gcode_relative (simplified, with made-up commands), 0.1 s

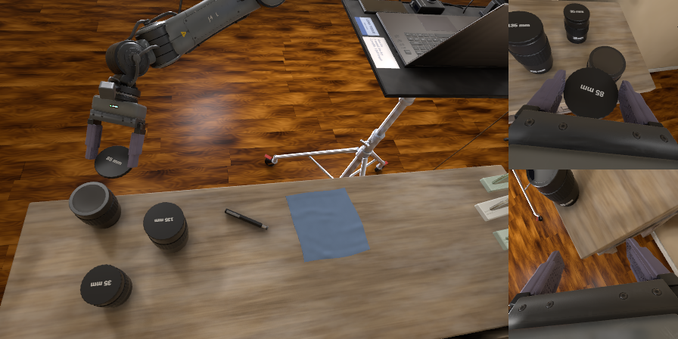R 543 -150 973, 4 57 -82, 93 -32 -17, 94. L 458 109 989, 77 -25 -59, -31 -95 0, 79. Camera 813 312 1515, -49 16 -86, 14 98 10

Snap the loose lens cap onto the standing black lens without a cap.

T2 G91 G1 X-2.8 Y-7.8 Z0.4 A0.2 B0.1 C-1.1 S69.4
